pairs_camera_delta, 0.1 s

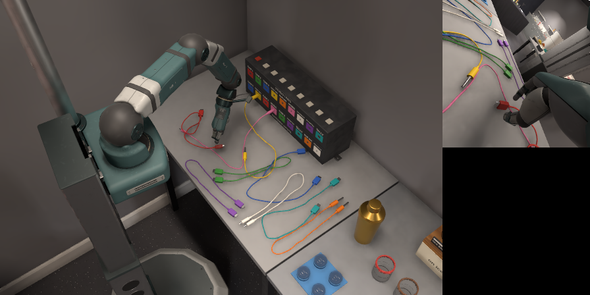R -7 -42 1868, -8 60 80, -36 73 -58, 19, tips 16 23 125, 15 71 126, 7 43 71. Base. Camera 1497, -6 -62 -78

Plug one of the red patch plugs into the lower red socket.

position x=-3 y=-8 z=-9 rotation rx=-0.6 ry=-0.6 rz=-0.1 grip=+1 thumb thumb_x=+1 thumb_y=+0 thumb_z=+0 index index_x=+0 index_y=+0 index_z=+0 middle middle_x=+0 middle_y=+0 middle_z=+3 | base forward=+0 left=+0 turn_left=+0.0
